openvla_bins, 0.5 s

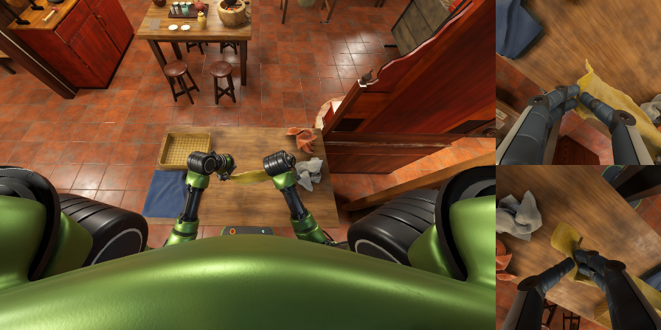R 151 42 779, 0 40 92, -74 61 -27, 0, tips 0 -13 145, 12 2 146, -12 6 147. L -96 45 779, 1 41 91, 79 -56 24, 0, tips 0 10 145, 12 -6 146, -12 -8 146. Base. Head 0 66. Camera 1813, 0 -41 -91

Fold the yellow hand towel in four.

128 128 128 128 128 128 0 128 128 128 128 128 128 128 128 128 128 128 128 128 128 128 0 128 128 128 128 128 128 128 128 128 128 128 128 128 128
